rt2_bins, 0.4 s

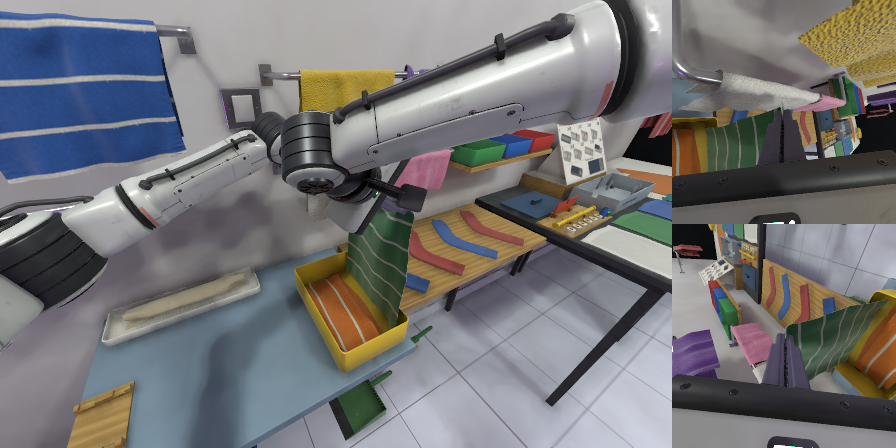R 566 -119 363, 64 -54 -55, -27 51 -82, 2. L 742 -29 350, 72 -46 -51, 26 -51 82, 2. Base. Head 0 32. Camera 160 0 575, 85 0 -53, 0 -100 0

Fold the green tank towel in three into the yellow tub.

0 128 129 126 128 128 128 255 128 129 126 128 128 128 255 128 128 128 128 128
